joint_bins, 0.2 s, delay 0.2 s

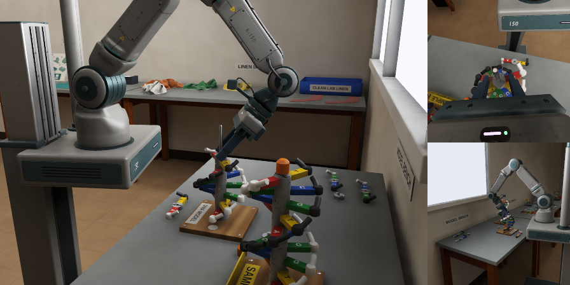R joints 11 36 1 107 -12 76 -10, 405 -111 969, -64 -8 -77, -11 99 0, 43. Torso joints 564. Base. Camera 489 -999 1253, -11 95 -28, 99 11 -1

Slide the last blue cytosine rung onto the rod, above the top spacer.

127 131 128 106 138 148 134 99 128 128 128 128
